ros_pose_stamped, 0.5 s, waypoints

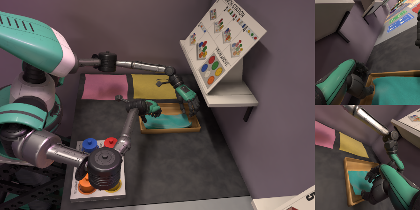R 523 87 863, 11 16 -98, 59 78 20, 32, tips 15 23 124, 21 70 125, 4 70 125, -13 71 122, -27 73 109. L 723 117 862, 20 -26 -95, -54 78 -32, 32, tips 15 -24 124, 21 -71 126, 4 -71 125, -12 -71 121, -28 -73 109. Base. Camera 385 -814 1694, 15 76 -64, 99 -11 10
right_pose: {position: {x: 0.5230, y: 0.0869, z: 0.8629}, orientation: {x: 0.314, y: 0.944, z: 0.095, w: 0.029}}
right_gripper: {position: 0.0320}
right_thumb: {thumb_x: 0.0146, thumb_y: 0.0234, thumb_z: 0.1242}
right_index: {index_x: 0.0210, index_y: 0.0703, index_z: 0.1254}
right_middle: {middle_x: 0.0040, middle_y: 0.0705, middle_z: 0.1252}
right_ring: {ring_x: -0.0127, ring_y: 0.0709, ring_z: 0.1218}
right_little: {little_x: -0.0273, little_y: 0.0730, little_z: 0.1094}
left_pose: {position: {x: 0.7229, y: 0.1172, z: 0.8621}, orientation: {x: -0.298, y: 0.940, z: -0.154, w: 0.058}}
left_gripper: {position: 0.0320}
left_thumb: {thumb_x: 0.0147, thumb_y: -0.0236, thumb_z: 0.1244}
left_index: {index_x: 0.0214, index_y: -0.0707, index_z: 0.1256}
left_middle: {middle_x: 0.0039, middle_y: -0.0705, middle_z: 0.1254}
left_ring: {ring_x: -0.0125, ring_y: -0.0707, ring_z: 0.1215}
left_little: {little_x: -0.0279, little_y: -0.0730, little_z: 0.1095}
base: {forward: 0.0000, left: 0.0000, turn_left: 0.000}

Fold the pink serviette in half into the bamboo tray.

right_pose: {position: {x: 0.5106, y: 0.0870, z: 0.8798}, orientation: {x: 0.320, y: 0.942, z: 0.100, w: 0.033}}
right_gripper: {position: 0.0351}
right_thumb: {thumb_x: 0.0146, thumb_y: 0.0218, thumb_z: 0.1242}
right_index: {index_x: 0.0210, index_y: 0.0719, index_z: 0.1254}
right_middle: {middle_x: 0.0040, middle_y: 0.0720, middle_z: 0.1252}
right_ring: {ring_x: -0.0127, ring_y: 0.0725, ring_z: 0.1218}
right_little: {little_x: -0.0272, little_y: 0.0743, little_z: 0.1094}
left_pose: {position: {x: 0.7160, y: 0.1288, z: 0.8785}, orientation: {x: -0.297, y: 0.936, z: -0.179, w: 0.064}}
left_gripper: {position: 0.0344}
left_thumb: {thumb_x: 0.0147, thumb_y: -0.0221, thumb_z: 0.1244}
left_index: {index_x: 0.0214, index_y: -0.0712, index_z: 0.1256}
left_middle: {middle_x: 0.0039, middle_y: -0.0712, middle_z: 0.1254}
left_ring: {ring_x: -0.0125, ring_y: -0.0720, ring_z: 0.1214}
left_little: {little_x: -0.0279, little_y: -0.0737, little_z: 0.1095}
base: {forward: 0.0001, left: 0.0000, turn_left: 0.000}
